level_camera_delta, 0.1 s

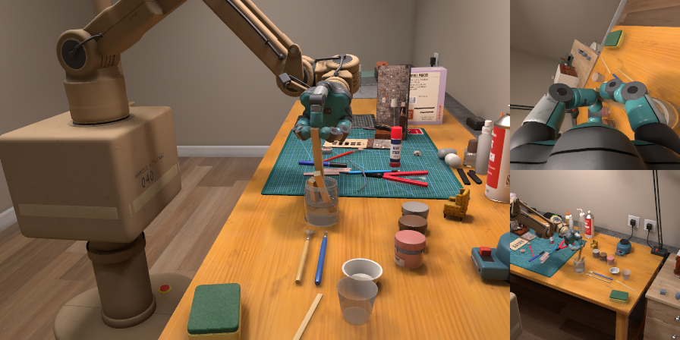R 99 192 740, -39 30 -87, 13 95 27, 9, tips 0 -8 107, 16 9 114, -16 9 114. Camera 388, -2 34 94, 100 6 0

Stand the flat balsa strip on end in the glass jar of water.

R501514502500500500491t500500500i492495493m508495494
